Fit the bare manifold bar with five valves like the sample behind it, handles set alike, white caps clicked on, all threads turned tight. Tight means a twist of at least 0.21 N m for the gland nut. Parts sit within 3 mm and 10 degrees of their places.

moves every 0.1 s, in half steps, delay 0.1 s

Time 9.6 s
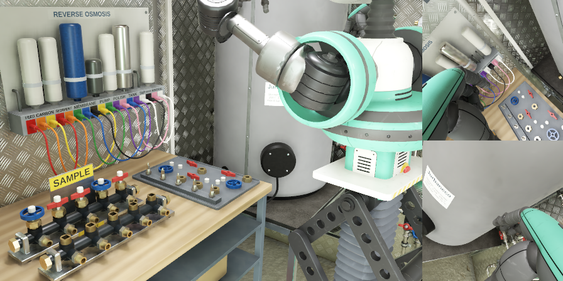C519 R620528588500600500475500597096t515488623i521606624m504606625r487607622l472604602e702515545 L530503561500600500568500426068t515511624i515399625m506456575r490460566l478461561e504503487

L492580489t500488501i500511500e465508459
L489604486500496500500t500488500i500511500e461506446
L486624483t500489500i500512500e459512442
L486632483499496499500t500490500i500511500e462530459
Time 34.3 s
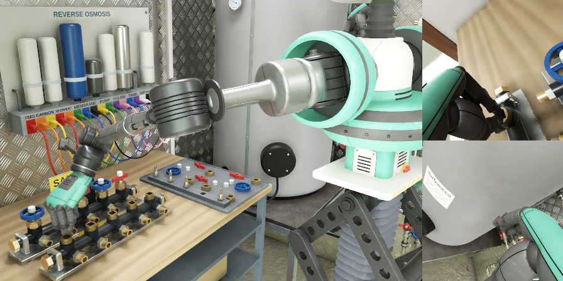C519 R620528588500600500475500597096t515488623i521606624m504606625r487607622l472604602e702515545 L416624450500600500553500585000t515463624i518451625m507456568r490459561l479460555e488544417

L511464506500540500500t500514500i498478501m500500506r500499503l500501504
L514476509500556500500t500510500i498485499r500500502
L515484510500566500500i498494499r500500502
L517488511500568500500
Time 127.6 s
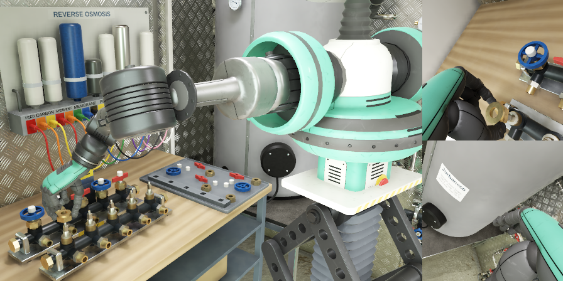C519 R612528568500600500486500599096t515488623i521606624m504606625r487607622l472604602e688515517 L417615450500600500593500536015t514474624i515433625m507455563r490458556l478459551e475534386

L499506499
L496512499501500501500t503486497
L497520500
L500526500
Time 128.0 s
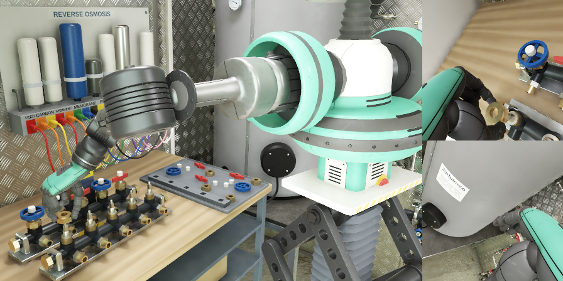C519 R612528568500600500486500599096t515488623i521606624m504606625r487607622l472604602e688515517 L417616449500600501593500536015t514474624i515433625m507455563r490458556l478459551e475535387

L500532500
L500532500
L500530500
L500526500
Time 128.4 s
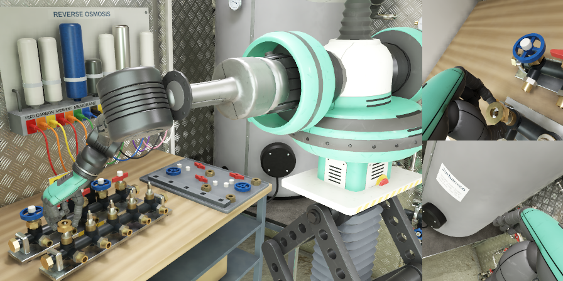C519 R612528568500600500486500599096t515488623i521606624m504606625r487607622l472604602e688515517 L416622449499600501593500536016t515475624i515433625m507455563r490458556l478459551e474536388

L500522500
L500518500
L500514500
L500512500
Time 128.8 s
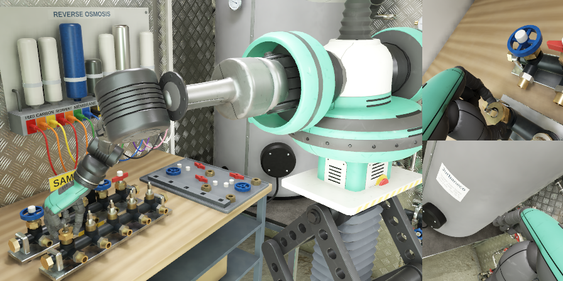C519 R612528568500600500486500599096t515488623i521606624m504606625r487607622l472604602e688515517 L417627449500600501593500536016t515475624i515433625m507455563r490458556l478459551e472537390

hold
hold
hold
L500504500500524500500t502483495i503515496
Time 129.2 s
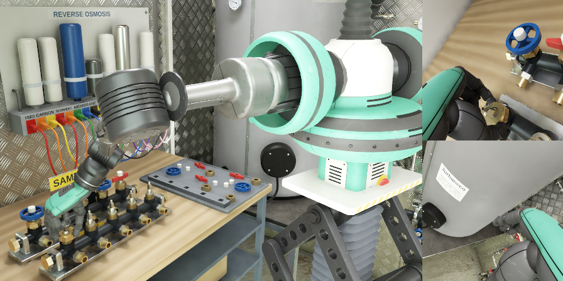C519 R612528568500600500486500599096t515488623i521606624m504606625r487607622l472604602e688515517 L417628450499600501593500536016t515475624i515433625m507455563r490458556l478459551e472537391

L500504500500548500500t502480494i503518495
L501502499500572500500
L500502500500584500500t502480494
L500502500500592500500
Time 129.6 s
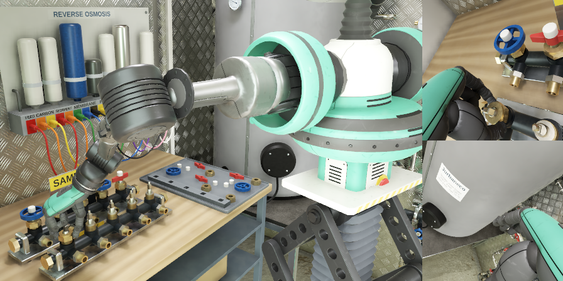C519 R612528568500600500486500599096t515488623i521606624m504606625r487607622l472604602e688515517 L417628450500600501600500509015t515474624i515433625m507455563r490458556l478459551e475534386

L500502500500590500500e523482478
L500502500500574500500
L500502500501554499500
L500500500501530499500
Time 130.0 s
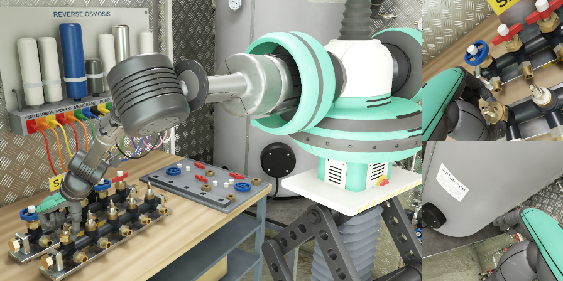C519 R612528568500600500486500599096t515488623i521606624m504606625r487607622l472604602e688515517 L417628450500600500588500452015t515474624i515432625m507455563r490458556l478459551e480530382

hold
hold
hold
Lt500490498i501510498
Lt500501500i500501500
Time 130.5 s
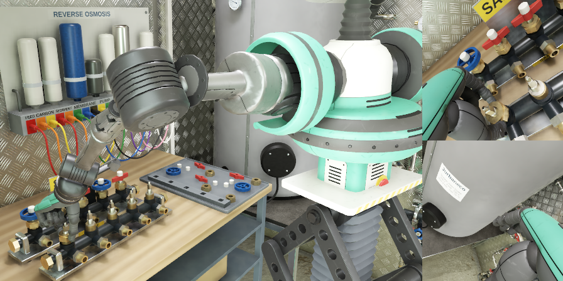C519 R612528568500600500486500599096t515488623i521606624m504606625r487607622l472604602e688515517 L417628450501600501581500441016t515474624i514432626m507455563r490458556l478459551e479529382

Li500499500
Lt500501500i500499500
Lt500501500i500498500
Lt500503500i500498500
Lt500508500i500493500m500501504r500500503l500500502
Lt500507500m500502507r500501504l500501503
Li501496500m500502507r500503504l501502506
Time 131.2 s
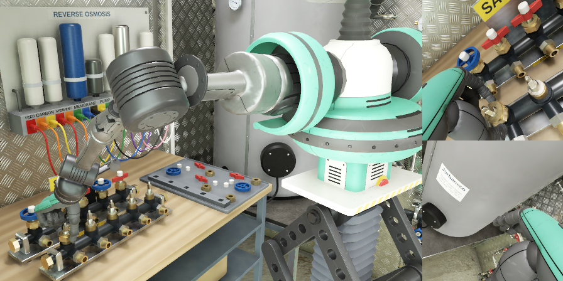C519 R612528568500600500486500599096t515488623i521606624m504606625r487607622l472604602e688515517 L417628450501600501581500441023t515479624i514427626m507456564r490458557l478459552e479529382

Lm500500506r500501505
Lm499499505r500501505l500500503
Lr500499503l500500502
Lr500500502l500500502
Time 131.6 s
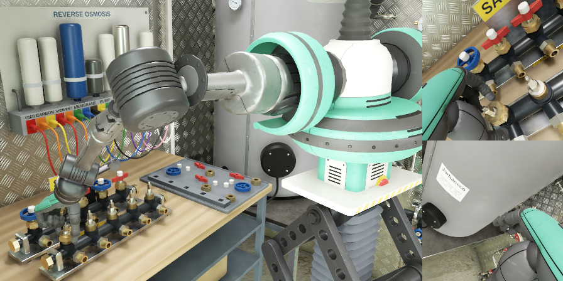C519 R612528568500600500486500599096t515488623i521606624m504606625r487607622l472604602e688515517 L417628450501600501581500441028t515483624i515423626m506457572r490460563l479460557e479529382

Lm500500501r500500502
L500498500
hold
L500498500500490500500
L500500500499470501500
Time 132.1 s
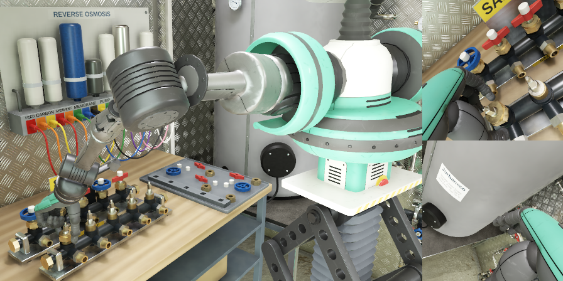C519 R612528568500600500486500599096t515488623i521606624m504606625r487607622l472604602e688515517 L417628450501600501581500442029t515483624i515423626m506457574r490460566l478460559e479529382

L501502501499442501500
L500502503499414501500
L499500501499398501500
L499498501499392501500
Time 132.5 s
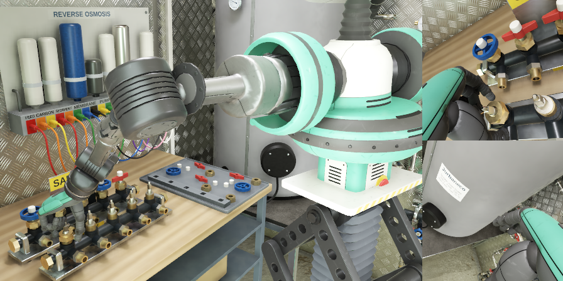C519 R612528568500600500486500599096t515488623i521606624m504606625r487607622l472604602e688515517 L417628450500600500599500483029t515483624i515423626m506457574r490460566l478460559e479532383

L500498500500390500500
L501500501499390499500
L501500501499390499500
L501500501499392499500
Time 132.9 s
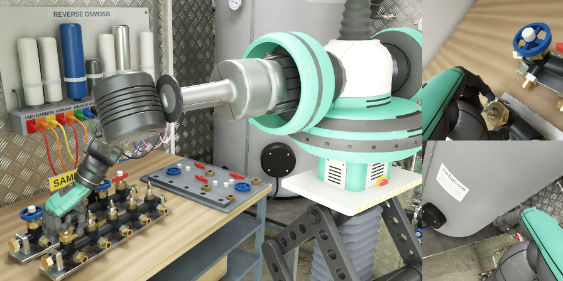C519 R612528568500600500486500599096t515488623i521606624m504606625r487607622l472604602e688515517 L416628450500600501583500556029t515483624i515423626m506457574r490460566l478460559e470538393

L501500501499392499500
L501500501499390499500e470522575
L503500503499398499500
L503498503499412499500
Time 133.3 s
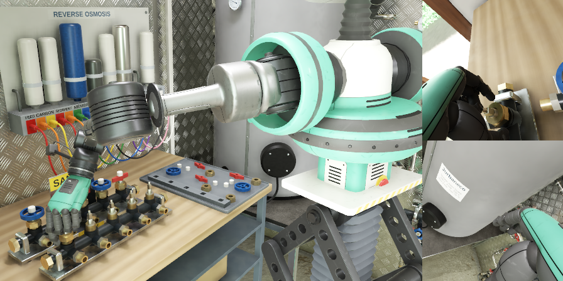C519 R612528568500600500486500599096t515488623i521606624m504606625r487607622l472604602e688515517 L416628449499600500522500598029t515483624i515423626m506457575r490460566l478460559e463544407

L503500503500440497500
L501502501500470497500m501500499
hold
hold
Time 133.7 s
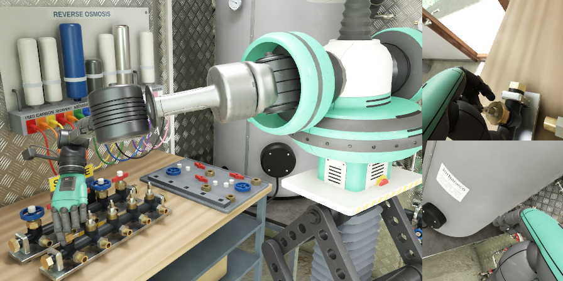C519 R612528568500600500486500599096t515488623i521606624m504606625r487607622l472604602e688515517 L417628450500600500486500599029t515483624i515423626m506456574r490460566l478460559e461546414

hold
Lt500495500i500505500m499500500
hold
Li500506500
Lt500496500i500506500
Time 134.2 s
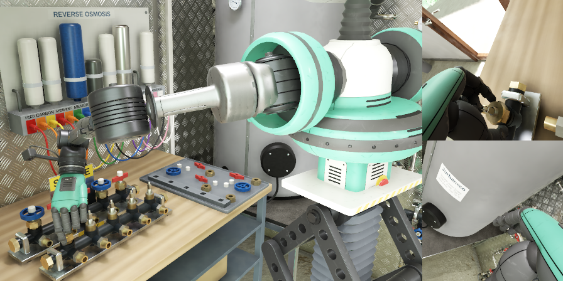C519 R612528568500600500486500599096t515488623i521606624m504606625r487607622l472604602e688515517 L417628450500600500486500599023t515479624i515427626m506456574r490460566l478460559e461546414

L500502500i500506499
Lt500497500i500506499
Lt500497500i500501500
Lt500496500
Lt500499500i500501500
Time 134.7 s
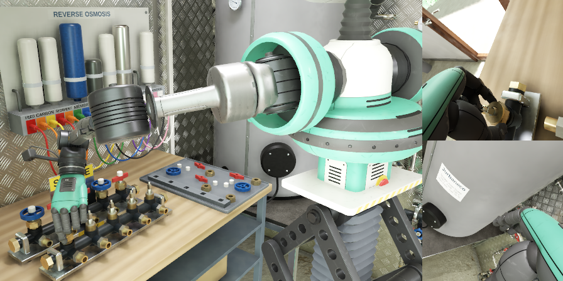C519 R612528568500600500486500599096t515488623i521606624m504606625r487607622l472604602e688515517 L417628449500600500486500599017t515475624i516431626m506456574r490460566l478460559e461546414

L500502500500504500500t500494499i500510498m500500499r500500499l501500499
L500502500500528500500t501486496i502517495m500500497r500500497l501500497
L500500500500558500500t501482495i503521494
L500500500500586500500m500500497r500500497l500500497
L500500500500602500500t500485496i502518495m500500497r500500497
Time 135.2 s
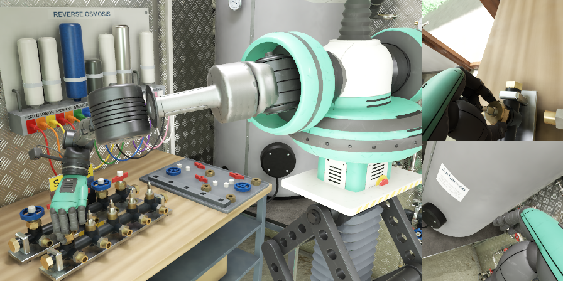C519 R612528568500600500486500599096t515488623i521606624m504606625r487607622l472604602e688515517 L417628449500600500506500600014t516474624i515433625m506456571r490460564l479460557e462545412

L500502500501612499500t501487497i502515496m500500497r500500497l500500498
L500502500501614499500t500485496i502516495m500500497r500500497l501499498
L500502500500614500500t501483495i503519494m500500497r500500497l501499498
L501502501500612500500t501481495i503520494m500500497l500499498
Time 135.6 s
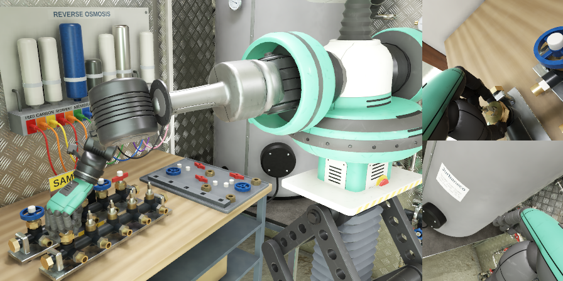C519 R612528568500600500486500599096t515488623i521606624m504606625r487607622l472604602e688515517 L417628449500600500572500569014t516474624i515433625m506456568r490460560l479460554e467541398

L501502501500612500500m500500497r500499498l500500498
L501502501501612499500r500499498l500499498e544470445
Re500496494 L501502501501608499500m500499498
L501502501501602499500
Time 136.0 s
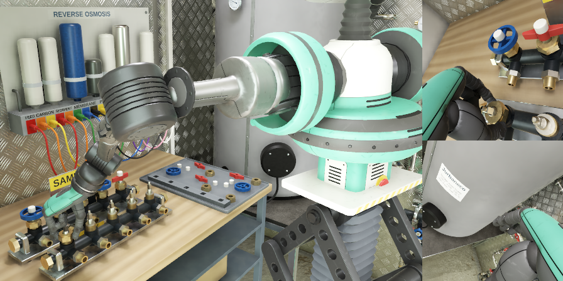C519 R612528568500600500486500599096t515488623i521606624m504606625r487607622l472604602e688515517 L417628450500600499600500497014t515473624i515433625m506456564r490459557l479459552e476534386

L501502501501584499500t501482495r499499499
L500502500503560500500
L499500501503534500500
Li504521493r500498499
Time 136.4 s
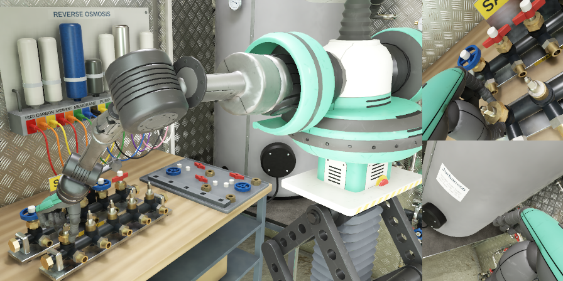C519 R612528568500600500486500599096t515488623i521606624m504606625r487607622l472604602e688515516 L417629450500600499581500441014t515473624i515433626m506455563r490458556l479458551e479529383

Lt501484496i503520494
Lt502483495
Lt502484496i503518495
Lt501493498i502507498
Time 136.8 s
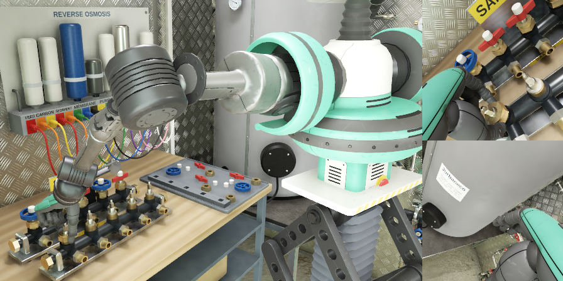C519 R612528568500600500486500599096t515488623i521606624m504606625r487607622l472604602e688515516 L417629450500600500577500436015t514474624i515433625m506455563r490457556l479458551e479528383

Lt501500500i500499500
Lt500501500i500499500
Lt500501500i500498500
Lt500502500i500498500
Lt500504500i500496500m500500501r500501501
Lt501508500i500492500m500501505r500502503l500501501
Lm500502507r500502506l501502505
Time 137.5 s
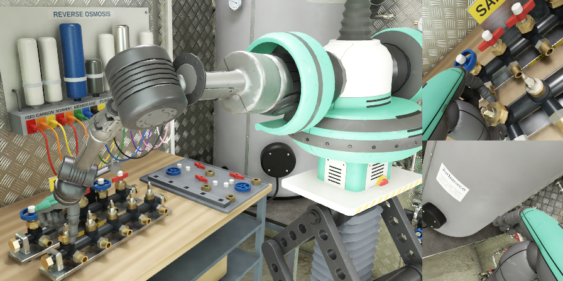C519 R612528568500600500486500599096t515488623i521606624m504606625r487607622l472604602e688515516 L417629450500600500577500437021t514478624i515429626m506455563r490457556l479458551e479528383

Lt501504500i500496500m500501507r500500505l500501504
Lt500501500m500500506r500501503l500501503
Lm500499506r500500502l500502503
Lr500500502
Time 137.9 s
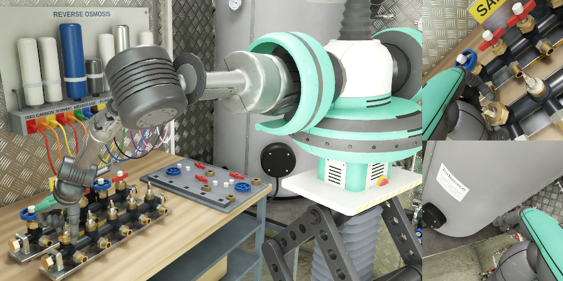C519 R612528568500600500486500599096t515488623i521606624m504606625r487607622l472604602e688515516 L417629450500600500577500437029t515484624i515423626m506457571r490459562l478460555e479528383

L500498500m500499504r500500502l501501502
Lm500500502r500500502
Lr500500502l500499501
L500498500m500500499
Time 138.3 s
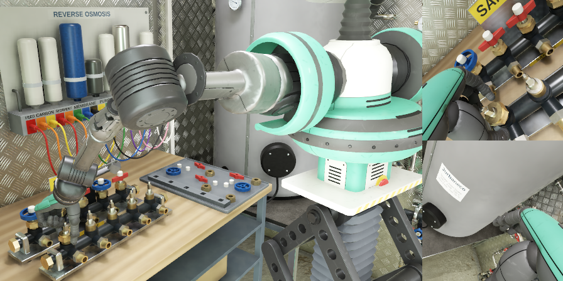C519 R612528568500600500486500599096t515488623i521606624m504606625r487607622l472604602e688515516 L417628450500600500577500437030t515484624i515423626m506456576r490459564l479462558e479528383

L500498500499486499500r500501501l500499501
L500498500499466499500m500500498
L500500500500438500500
L500500500500414500500
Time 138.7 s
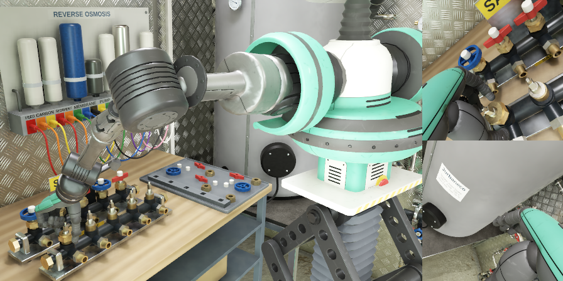C519 R612528568500600500486500599096t515488623i521606624m504606625r487607622l472604602e688515516 L417628450501600500586499449030t515484624i515423626m506456575r490460566l479461559e479529383

L499498501500396503500
L499498501499388501500
L499498501499382501500
L500500500499380499500
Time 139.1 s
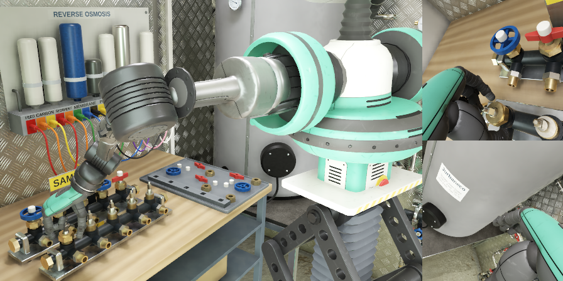C519 R612528568500600500486500599096t515488623i521606624m504606625r487607622l472604602e688515516 L417628450500600501598500519030t515484624i515423626m506456574r490460566l479461559e475534387

L501500501499378499500
L501500501499378499500e456532583
L503500503499388499500
L501498501499404499500
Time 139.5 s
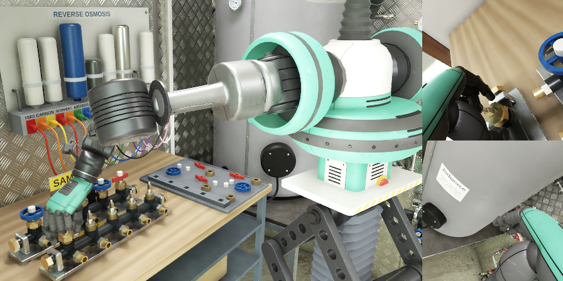C519 R612528568500600500486500599096t515488623i521606624m504606625r487607622l472604602e688515516 L416628449499600501551500586030t515484624i515423626m506456574r490460566l479461559e466542401

L503500503499432499500
L503500503499466499500
hold
Lm500501500
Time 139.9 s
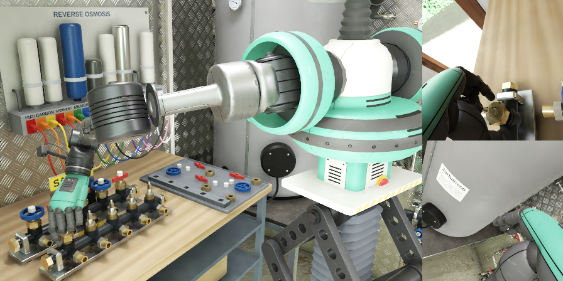C519 R612528568500600500486500599096t515488623i521606624m504606625r487607622l472604602e688515516 L417628450499600500514500599030t515484624i515423626m506456574r490460566l479461559e462545410

hold
L500502500t500495500i500505500
hold
L501502499t500495500i500506500
Lt500496500i500506500
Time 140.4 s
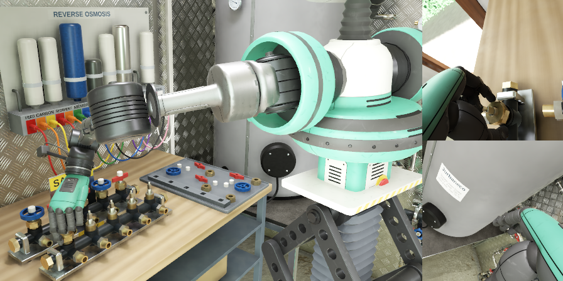C519 R612528568500600500486500599096t515488623i521606624m504606625r487607622l472604602e688515516 L417628450500600500514500599023t515480624i515427626m506457574r490460566l479461559e462545410

L500502500t500496500i500506500
L500502500t500496500i500506500m500499500
Lt500496500i500501500
Lt500499500
Lt500493499i501510498m500500499
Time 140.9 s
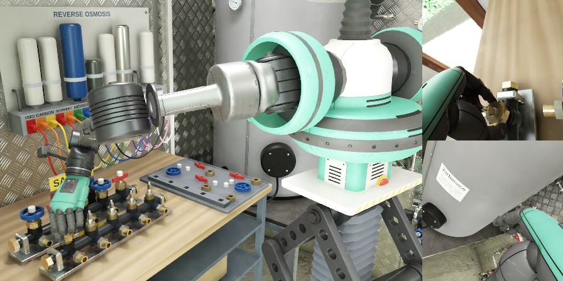C519 R612528568500600500486500599096t515488623i521606624m504606625r487607622l472604602e688515516 L417628449500600500514500599017t515475625i515431626m506456574r490460566l479461559e462545410

L500502500t501486496i502518495m500500497r500500497l500500498
L500502500500514500500t501480494i503522493l501500497
L500500500500542500500m500500497r500500497
L500500500500570500500i503522493m500500497r500500497l501499498
L500500500500592500500m500500497r500500497l500500498
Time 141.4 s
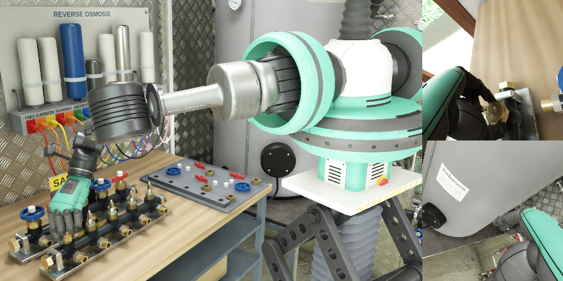C519 R612528568500600500486500599096t515488623i521606624m504606625r487607622l472604602e688515516 L417629449500600500532500595014t515474624i515433626m506456570r490460562l479461556e463544408

L500502500500606500500m500500497r500500497l500500498
L500502500501610499500m500500497r500500497l500500498
L500502500501610499500
L501502501500610500500m500500497r500499498l500499498
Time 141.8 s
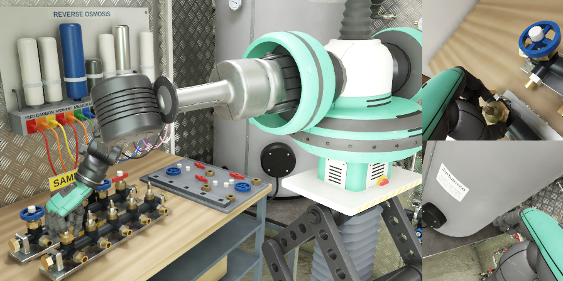C519 R612528568500600500486500599096t515488623i521606624m504606625r487607622l472604602e688515516 L417629449500600500587500549014t516474624i515433626m506456567r490460559l479460554e469539395

L501502501500610500500e543474444
L501502501501610499500
L501502501501600499500m500499498r499499499l500499499
L503502500501584499500
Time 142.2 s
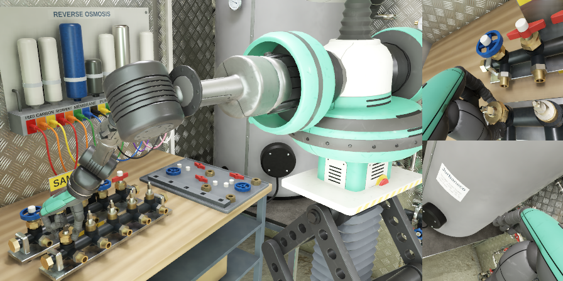C519 R612528568500600500486500599096t515488623i521606624m504606625r487607622l472604602e688515516 L417629450500600499597500474014t515473624i515433626m507456564r490459557l479459552e477533384

L501502501501570499500
L500500500501554499500r500498499
L500500500503538500500
hold
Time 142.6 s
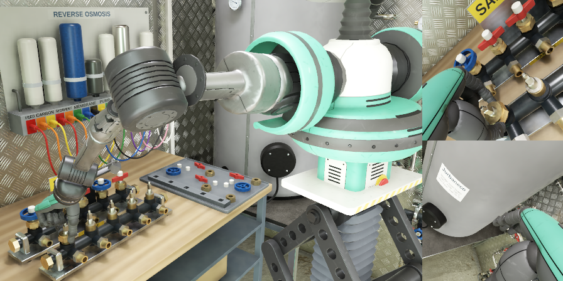C519 R612528568500600500486500599096t515488623i521606624m504606625r487607622l472604602e688515516 L417629450500600499575500434015t514473624i515433626m507455563r490458556l478458551e479529383

L500500500500506500500
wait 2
Lt501488497i502514496
Lt501496499i501505499
Lt500501500i500499500
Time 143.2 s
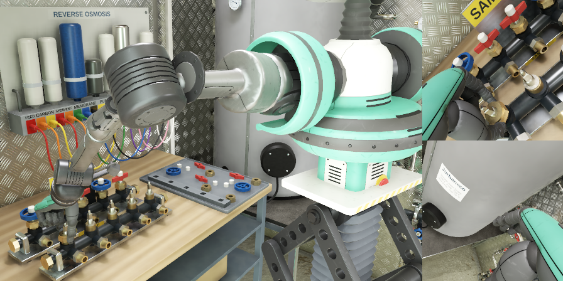C519 R612528568500600500486500599096t515488623i521606624m504606625r487607622l472604602e689515516 L417629450499600500572500430016t515475624i515432626m507455562r490457556l478459551e478528383

Lt500501500i500499500
Lt500501500i500499500
Lt500502500i500498500
Lt500506500i500494500m500501502r500501501l500501501
Lt500508500i500491499m500501506r500500503l500501504
Lt500506500i500494499m500502507r500501504l500501503
Lm500501507r500502507l501501506
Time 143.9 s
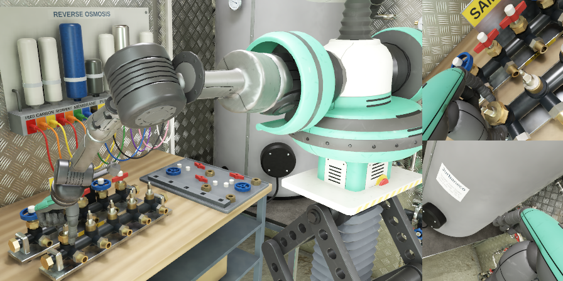C519 R612528568500600500486500599096t515488623i521606624m504606625r487607622l472604602e688515516 L417629450500600500572500430025t515481624i514425626m507456565r490458557l478459553e478528384

Lm500500506l501501504
Lm500499505r500501505l501501504
L500498500m500499504r500500502
hold
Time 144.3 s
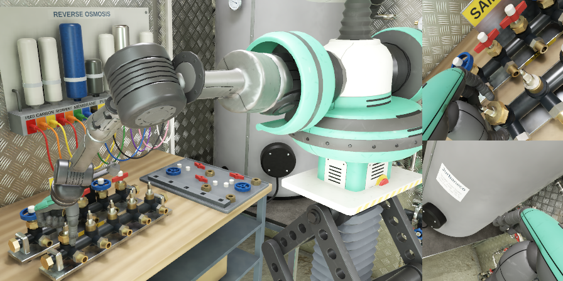C519 R612528568500600500486500599096t515488623i521606624m504606625r487607622l472604602e688515516 L417629450500600500572500430029t514484624i514422625m506457573r490460565l479461559e478528384

L500498500500498500500r500500501
L499498501500488500500
L499496501500476500500m499500499
L500498500499456499500m500500499
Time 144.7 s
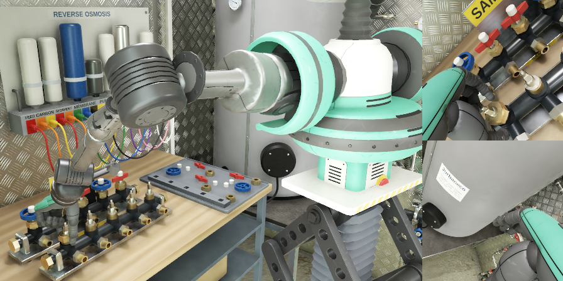C519 R612528568500600500486500599096t515488623i521606624m504606625r487607622l472604602e688515516 L417628450500600500574500433030t514484624i514422625m506456576r490460566l479461560e479528383

L500500500499438499500
L499500501500418500500
L499498501501404501500
L499498501501396501500
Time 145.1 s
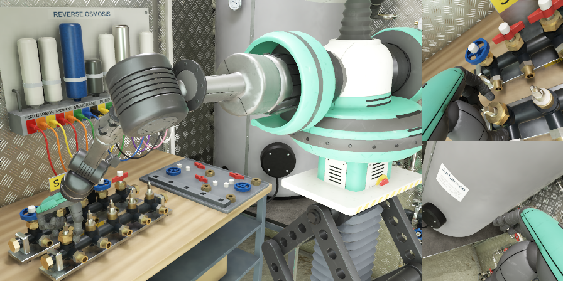C519 R612528568500600500486500599096t515488623i521606624m504606625r487607622l472604602e688515516 L417628449501600499594499467030t514484624i514422625m506456575r490460566l479461560e479531383

L500500500499392501500
L500500500497392500500
L501500501499392499500
L501500501499392499500
